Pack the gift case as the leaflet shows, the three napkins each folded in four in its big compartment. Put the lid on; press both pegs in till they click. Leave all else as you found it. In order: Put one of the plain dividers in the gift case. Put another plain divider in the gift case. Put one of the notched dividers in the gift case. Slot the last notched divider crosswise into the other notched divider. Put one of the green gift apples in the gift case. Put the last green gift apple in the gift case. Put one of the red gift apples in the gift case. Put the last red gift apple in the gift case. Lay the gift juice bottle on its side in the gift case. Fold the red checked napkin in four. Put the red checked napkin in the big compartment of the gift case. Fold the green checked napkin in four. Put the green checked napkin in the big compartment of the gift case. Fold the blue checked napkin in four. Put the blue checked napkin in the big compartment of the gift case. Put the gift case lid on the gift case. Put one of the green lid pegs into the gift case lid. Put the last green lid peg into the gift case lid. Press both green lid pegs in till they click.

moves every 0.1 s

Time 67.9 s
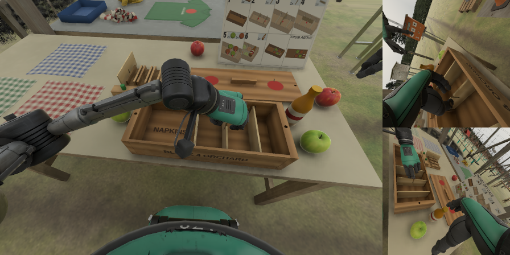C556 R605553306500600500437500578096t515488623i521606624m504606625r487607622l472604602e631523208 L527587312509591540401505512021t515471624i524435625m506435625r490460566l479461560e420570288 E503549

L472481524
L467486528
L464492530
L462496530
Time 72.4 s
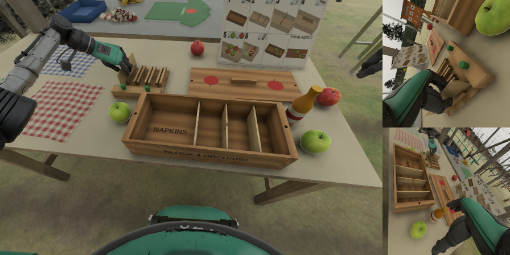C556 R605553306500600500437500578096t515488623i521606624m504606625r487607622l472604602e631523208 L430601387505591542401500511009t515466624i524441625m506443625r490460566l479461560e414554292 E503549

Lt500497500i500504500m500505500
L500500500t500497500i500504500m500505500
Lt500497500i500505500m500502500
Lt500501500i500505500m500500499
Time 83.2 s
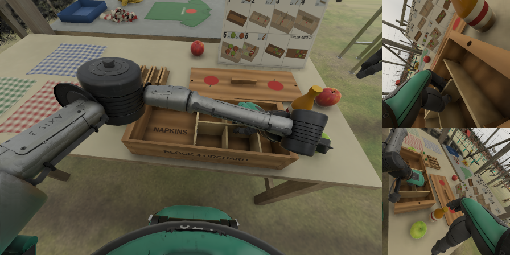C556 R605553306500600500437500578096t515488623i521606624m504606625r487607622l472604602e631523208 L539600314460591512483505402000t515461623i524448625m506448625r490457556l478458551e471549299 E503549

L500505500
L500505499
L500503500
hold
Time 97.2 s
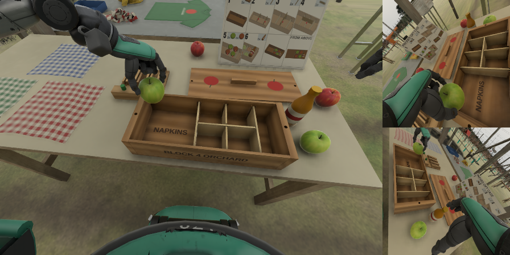C556 R605553306500600500437500578096t515488623i521606624m504606625r487607622l472604602e631523208 L477572332499600499422499437042t516492625i515416625m506455563r490457556l478458551e388532271 E503549

L541500495e520494526
L541500495
L541499494
L540500495
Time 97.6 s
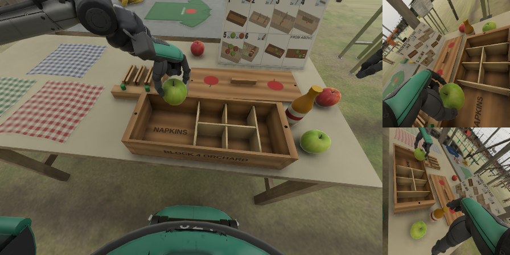C556 R605553306500600500437500578096t515488623i521606624m504606625r487607622l472604602e631523208 L493572330500600500422500437042t516492625i515416625m506455563r490457556l478458551e397530282 E503549

L540500495
L540500495
L539500495e531495522
L535502495e527495518
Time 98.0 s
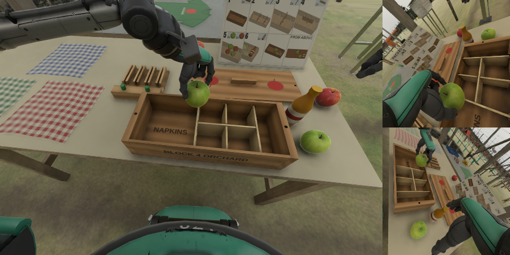C556 R605553306500600500437500578096t515488623i521606624m504606625r487607622l472604602e631523208 L510572329500600500422500437042t516492625i515416625m506455563r489457556l478458551e408530291 E503549

L529505496
L520509498
L513512499
L508512499
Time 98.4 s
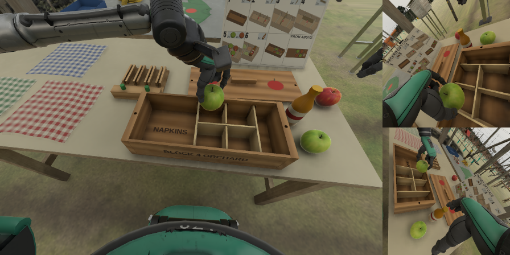C556 R605553306500600500437500578096t515488623i521606624m504606625r487607622l472604602e630523208 L519575328500600500422500437042t516492625i515416625m506455563r490457556l478458551e416530296 E503549

L505511498
L503508499
L502505500
hold
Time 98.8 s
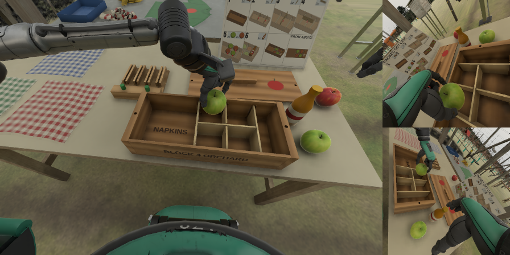C556 R605553306500600500437500578096t515488623i521606624m504606625r487607622l472604602e631523208 L520579327500600500422500437042t516492625i515416625m506455563r489457556l478458551e417532297 E503549

hold
hold
L500502499
L500505499
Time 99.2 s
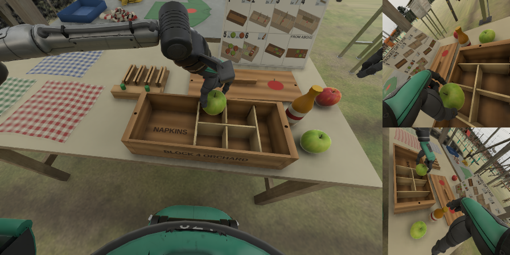C556 R605553306500600500437500578096t515488623i521606624m504606625r487607622l472604602e631523208 L521580327500600500422500437042t516492625i515416625m506455563r489457556l478458551e417532297 E503549

L500509499
L500511500
L500513500
L500514500
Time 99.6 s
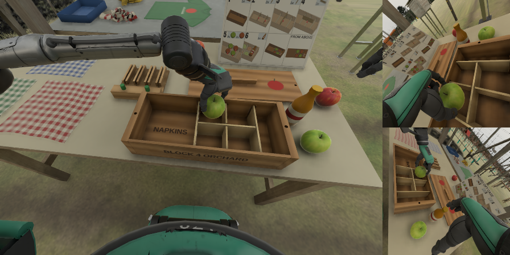C556 R605553306500600500437500578096t515488623i521606624m504606625r487607622l472604602e631523208 L521585328500600500422500437042t516492625i515416625m506455563r490457556l478458551e417534297 E503549

L500514500
L500513500e501503500
L500510500
L500507500
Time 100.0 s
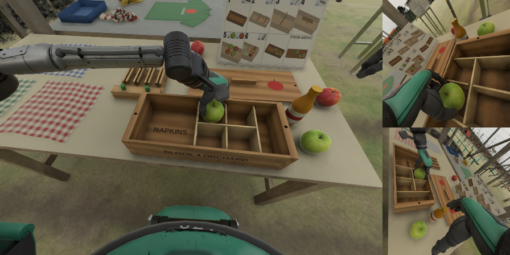C556 R605553306500600500437500578096t515488623i521606624m504606625r487607622l472604602e631523208 L521590328500600500422500437042t516492625i515416625m506455563r489457556l478458551e418536297 E503549

hold
hold
hold
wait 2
L500500500
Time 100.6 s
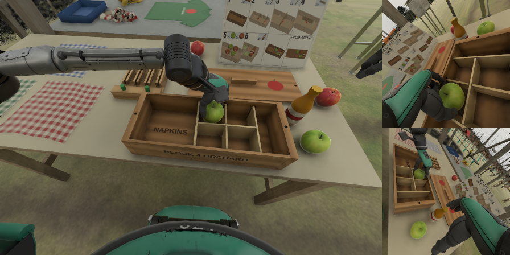C556 R605553306500600500437500578096t515488623i521606624m504606625r487607622l472604602e631523208 L521591328500600500422500437042t516492625i515416625m506455563r489457556l478458551e418537297 E503549

L500502500
L500503499t500484499
L500504499
L500504499
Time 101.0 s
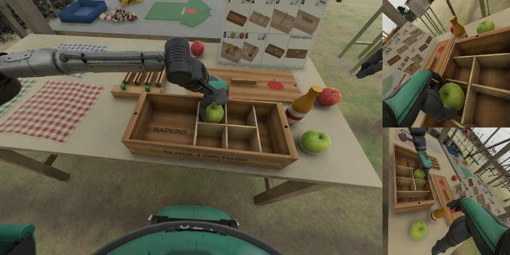C556 R605553306500600500437500578096t515488623i521606624m504606625r487607622l472604602e631523208 L521592328500600500422500437042t515492625i515416625m506455563r489457556l478458551e418537297 E503549

L500505500
L500505500
L499505500
L499504500
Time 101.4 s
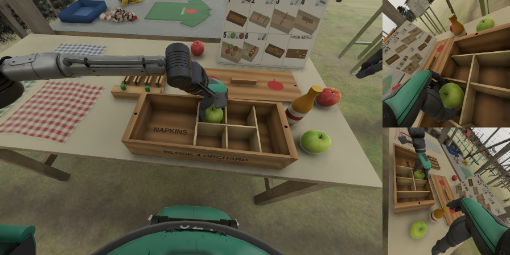C556 R605553306500600500437500578096t515488623i521606624m504606625r487607622l472604602e631523208 L521595328500600500422500437042t515492625i515416625m506455563r490457556l478458551e418539297 E503549

L500504500
L500505499
L500505499
L500505500
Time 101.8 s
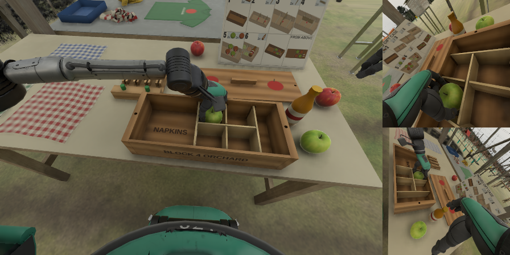C556 R605553306500600500437500578096t515488623i521606624m504606625r487607622l472604602e631523208 L521597328500600500422500437042t515492625i515416625m506455563r490457556l478458551e418540297 E503549

L500504500
L500505499
L500505499
L500505500
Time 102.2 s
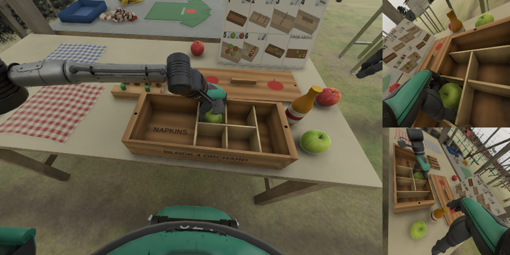C556 R605553306500600500437500578096t515488623i521606624m504606625r487607622l472604602e631523208 L521599328500600500422500437042t515492625i515416625m506455563r490457556l478458551e418541297 E503549

L500504500
hold
L500499500
hold
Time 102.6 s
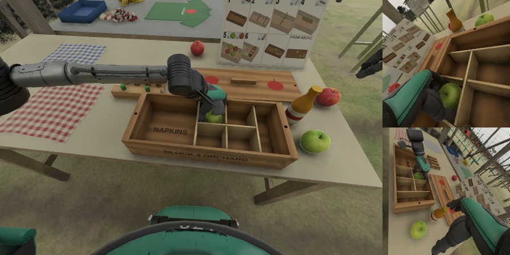C556 R605553306500600500437500578096t515488623i521606624m504606625r487607622l472604602e631523208 L521599328500600500422500437042t515492625i515416625m506455563r490457556l478458551e418541297 E503549

hold
hold
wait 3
L499499500
L499500500t501488499i501511499
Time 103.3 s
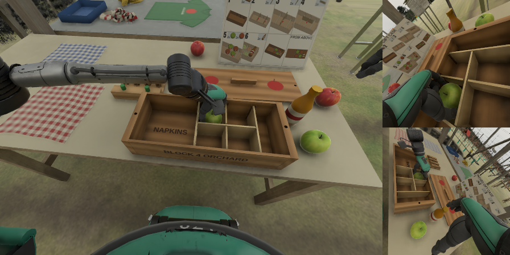C556 R605553306500600500437500578096t515488623i521606624m504606625r487607622l472604602e631523208 L521599328500600500422500437042t515492625i515416625m506455563r490457556l478458551e418541297 E503549

Lt500496500i500504500
L500499499t500501500i500499500
Lt500502500i500499500
L500499500t500502500i500499500
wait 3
L500498500i500499500m500501504r500501502l500501501
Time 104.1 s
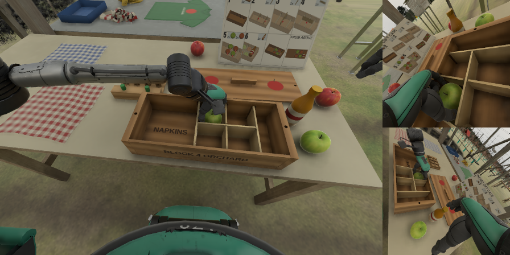C556 R605553306500600500437500578096t515488623i521606624m504606625r487607622l472604602e631523208 L521599328500600500422500437046t515494624i515413625m506455563r489457556l478458551e418541297 E503549

L500496500m500500506r500502506l500500503
L500493499m500500506r500501504l500501503
L500490499m500500505r501503504l501503504
L501484500m500501504r501502504l501502505
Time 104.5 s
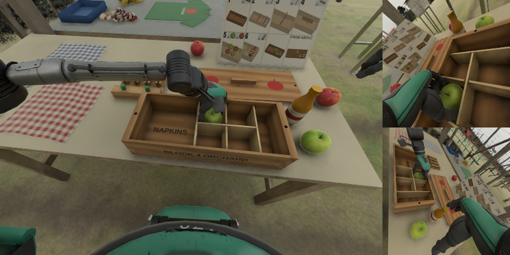C556 R605553306500600500437500578096t515488623i521606624m504606625r487607622l472604602e631523208 L521597328500600500422500437046t515495624i515412625m506455570r490459561l478460555e418540297 E503549

L500479500m500501504
L499473502r500500502
L495469503t500501500i500499500r500499501l500500501
L491465507r500499501
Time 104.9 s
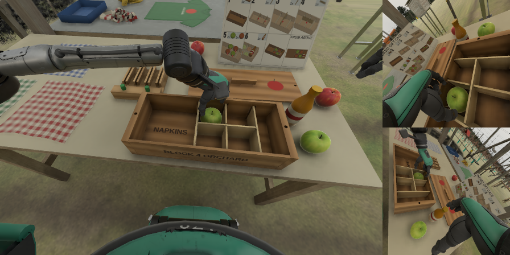C556 R605553306500600500437500578096t515488623i521606624m504606625r487607622l472604602e631523208 L520587328500600500422500437046t515495624i515412625m506456574r491461565l479461559e417536297 E503549

L486464510t500503500i500497500r499499501e490482495
L479467516500498500500i500497500
L473472518500495500500t500503500i500497500r500500501
L467479521500492500500t500503500i500497500
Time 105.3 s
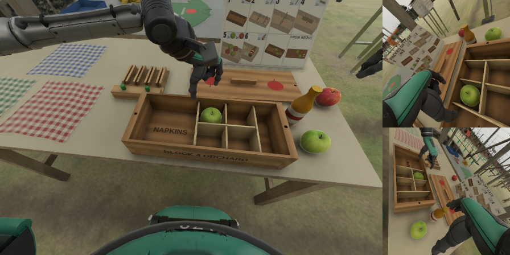C556 R605553306500600500437500578096t515488623i521606624m504606625r487607622l472604602e631523208 L512574334501600500424501435050t515498625i515409625m506456574r490460566l478461559e412530294 E503549

L464484522500490501500t500503500
L461488523500488501500t500504500i500496500
L460490524500487500500i500497500e482495486
L459491524500486500500t500505500i500495500e483495486
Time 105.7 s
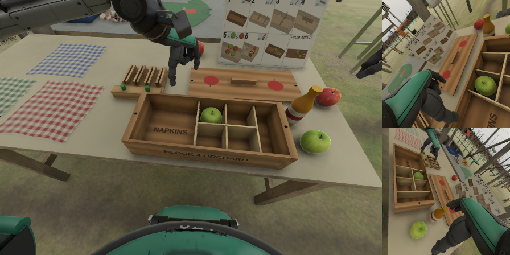C556 R605553306500600500437500578096t515488623i521606624m504606625r487607622l472604602e631523208 L497568342500600500435500424057t515502625i515404625m506456574r490460566l478461559e404529288 E503549

L459491524500486500500t500503500i500497500e485496487
L460492524500486501500t500504500i500496500e488498489
L460492524500487501500e490497490
L465492521500488500500
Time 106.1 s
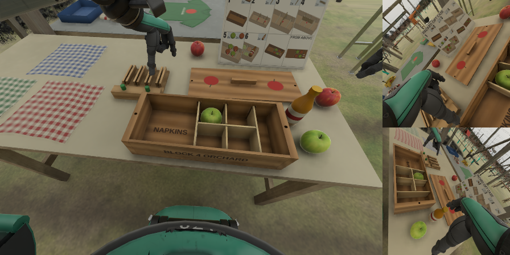C556 R605553306500600500437500578096t515488623i521606624m504606625r487607622l472604602e631523208 L481565352500600500451500413065t515507624i515399625m506456574r490460566l478461559e399528283 E503549

L469494517500490500500
L478496513500492500500
L486497508500495501500
L494498504
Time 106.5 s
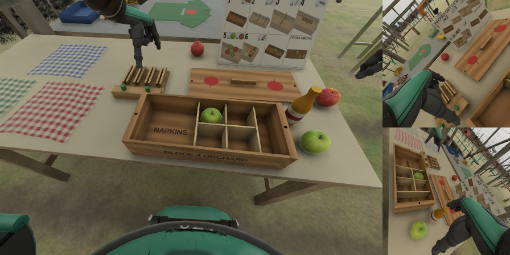C556 R605554306500600500437500578096t515488623i521606624m504606625r487607622l472604602e631523208 L471564358500600500461500408065t515507624i515399625m506456574r490460566l478461559e397528281 E503549

hold
hold
hold
Rm500499500
Ri498500500m500485500r500492501l500499501
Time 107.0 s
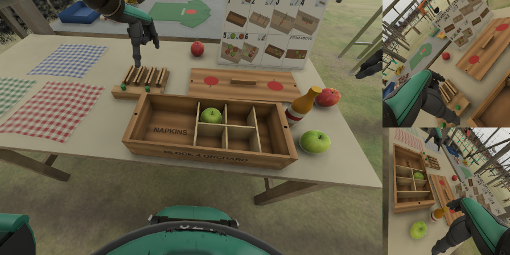C556 R605554306500600500437500578096t515488623i521606624m504605625r487606622l472604602e631523208 L471563358500600500461500408065t515507624i515399625m506456574r490460566l478461559e397528281 E503549

Ri496500500m500453485r500462496l502480507
Ri495500500m501446465r502438471l505448498
Rm502461454r502448450l507439471
Ri498500500m502484466r503476452l505461452
